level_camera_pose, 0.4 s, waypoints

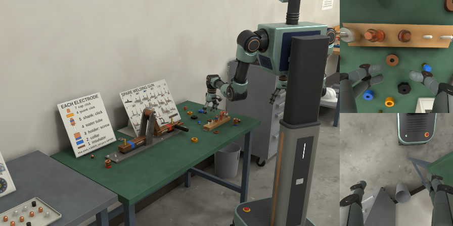R 758 814 2332, 0 100 0, -95 0 -32, 126, tips 0 -75 146, 12 74 147, -12 74 147. L 263 875 2269, -6 100 4, -68 -1 -73, 48, tips 0 33 130, 12 -32 130, -12 -32 131. Base. Camera 940, 0 36 93, 100 1 0
R690703833500600500405500468126t500500500i500500500m500500500 L566719817494600504432499427048t500500500i500500500m500500500 B500500500

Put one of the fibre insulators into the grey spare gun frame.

R689703833 L568736819501600500435500424048
